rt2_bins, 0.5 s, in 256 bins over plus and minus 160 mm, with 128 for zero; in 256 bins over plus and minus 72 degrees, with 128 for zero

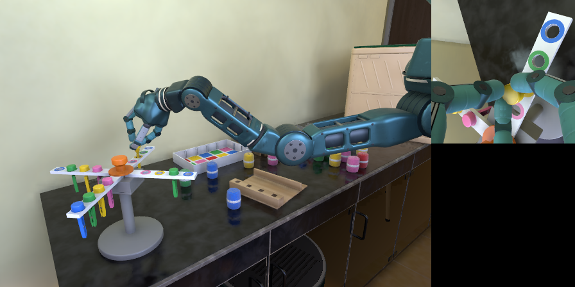R 456 649 245, 46 42 -78, -58 -52 -63, 13, tips 0 -8 146, 15 9 151, -16 9 151. Base. Camera -303 754 475, 86 -40 -32, -43 -90 -4

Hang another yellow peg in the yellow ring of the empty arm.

0 129 130 106 128 128 128 255 128 128 128 128 128 128 128 128 128 128 128 128
